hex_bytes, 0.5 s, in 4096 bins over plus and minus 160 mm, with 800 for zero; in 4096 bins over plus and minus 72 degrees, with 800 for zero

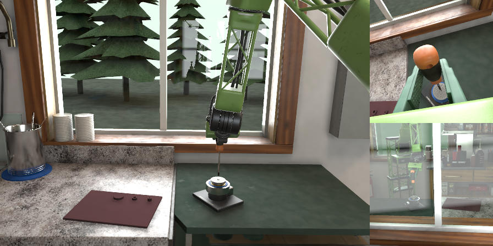R 136 324 1117, 4 49 87, 100 -3 -3, 33. Base. Camera 581, 0 24 97, 100 -1 0

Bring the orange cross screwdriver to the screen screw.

7867FC848800800800FFF800800800
